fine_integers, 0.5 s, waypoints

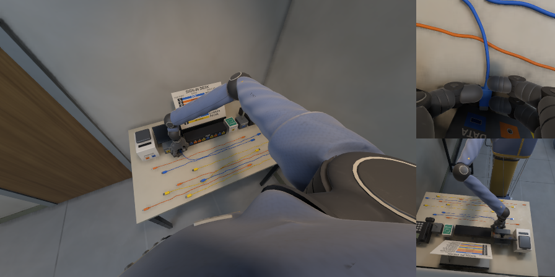R 746 -60 1, 6 -4 -100, -26 96 -5, 6, tips 0 -15 157, 15 11 158, -15 15 159. Base. Camera 127 -33 939, 56 -23 -79, -38 -92 0
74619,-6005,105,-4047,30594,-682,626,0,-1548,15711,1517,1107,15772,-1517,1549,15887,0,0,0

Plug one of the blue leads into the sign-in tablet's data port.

74524,-6150,2969,-4043,30598,-733,0,0,52,14806,1517,-143,15179,-1517,93,15202,2,-1,0
